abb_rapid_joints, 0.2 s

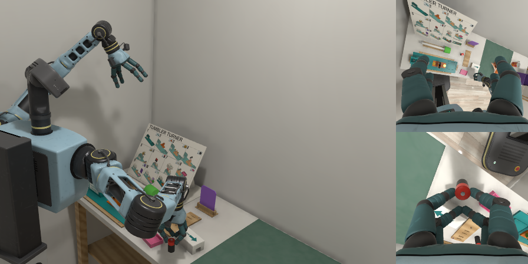R joints 96 122 -115 138 72 -79 -85, 242 -417 862, 1 0 -100, -23 97 0, 19, tips 19 -17 130, 19 19 131, -19 6 127, -19 -5 126. L joints 127 1 -61 55 -83 104 -25, 453 -68 1368, 35 -35 -87, -7 -93 35, 112, tips 19 66 131, 19 -66 131, -19 -66 131, -19 66 131. Torso joints 687. Base. Camera -724 -929 1697, 85 39 -35, 44 -90 7
T_ROB_R: MoveAbsJ [96.2,121.7,-115.4,137.6,72.4,-78.8,-85.1], vmax, fine, tool0;
T_ROB_R: g_MoveTo 19.5;
T_ROB_R: Set_thumb [18.6,-16.6,130.3];
T_ROB_R: Set_index [18.6,19.1,130.8];
T_ROB_R: Set_middle [-18.6,6.0,126.7];
T_ROB_R: Set_ring [-18.6,-5.2,126.5];
T_ROB_L: MoveAbsJ [126.9,0.6,-61.4,54.8,-82.6,103.8,-24.5], vmax, fine, tool0;
T_ROB_L: g_MoveTo 111.7;
T_ROB_L: Set_thumb [18.6,66.1,131.0];
T_ROB_L: Set_index [18.6,-66.1,131.0];
T_ROB_L: Set_middle [-18.6,-66.1,131.0];
T_ROB_L: Set_ring [-18.6,66.1,131.0];
Set_torso [686.5];
Set_base [0.0,0.0,0.0];

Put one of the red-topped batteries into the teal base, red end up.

T_ROB_R: MoveAbsJ [100.5,107.4,-115.2,138.5,76.3,-82.2,-77.3], vmax, fine, tool0;
T_ROB_R: g_MoveTo 4.8;
T_ROB_R: Set_thumb [18.6,-0.9,124.3];
T_ROB_R: Set_index [18.6,-5.9,119.8];
T_ROB_R: Set_middle [-18.6,-4.8,121.4];
T_ROB_R: Set_ring [-18.6,6.1,120.4];
T_ROB_L: MoveAbsJ [126.8,0.5,-61.4,54.7,-82.6,103.7,-24.6], vmax, fine, tool0;
Set_base [0.1,0.1,0.0];
